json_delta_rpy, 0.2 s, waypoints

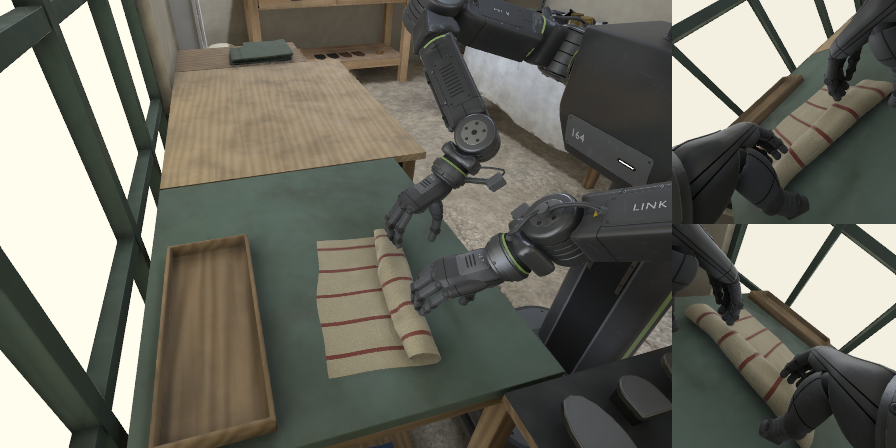R 478 12 60, 9 13 -99, 99 6 9, 55, tips 12 5 104, 18 73 105, 3 73 105, -11 74 102, -23 74 92. L 493 153 60, 5 -14 -99, -95 29 -9, 55, tips 13 -6 104, 18 -73 105, 4 -73 106, -11 -73 103, -23 -75 91. Base. Camera 751 518 527, -19 -77 -61, -97 25 0

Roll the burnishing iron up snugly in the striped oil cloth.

{"right": {"position": {"x": 14.1, "y": -1.8, "z": -22.1}, "rotation": {"roll": 0.0, "pitch": 0.2, "yaw": 0.0}, "grip": 0.71, "thumb": {"thumb_x": 0.4, "thumb_y": -0.7, "thumb_z": 0.0}, "index": {"index_x": -0.3, "index_y": -0.1, "index_z": 0.1}, "middle": {"middle_x": -0.1, "middle_y": 0.4, "middle_z": 0.1}, "ring": {"ring_x": 0.0, "ring_y": 0.1, "ring_z": -0.1}, "little": {"little_x": -0.9, "little_y": 1.1, "little_z": -0.5}}, "left": {"position": {"x": 14.4, "y": -1.8, "z": -20.9}, "rotation": {"roll": 0.0, "pitch": 0.2, "yaw": 0.0}, "thumb": {"thumb_x": 0.0, "thumb_y": 0.6, "thumb_z": 0.0}, "index": {"index_x": -0.4, "index_y": -0.1, "index_z": -0.3}, "middle": {"middle_x": 0.0, "middle_y": 0.1, "middle_z": -0.7}, "ring": {"ring_x": 0.0, "ring_y": -0.2, "ring_z": 0.0}, "little": {"little_x": 0.1, "little_y": -0.1, "little_z": 0.0}}, "base": {"forward": 0.4, "left": -0.2, "turn_left": 0.0}}
